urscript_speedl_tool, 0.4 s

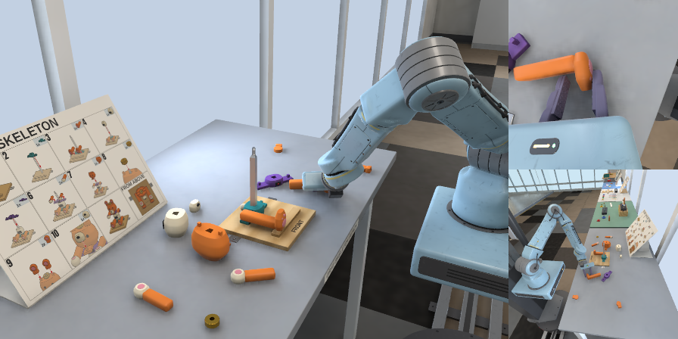R 198 581 1074, 4 68 73, 100 -5 -1, 36. Camera 599, 0 44 90, 100 0 0

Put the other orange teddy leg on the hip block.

speedl(in_tool([0.000, 0.000, 0.001, 0.00, 0.00, -0.01]), a=5)
rq_move(209)
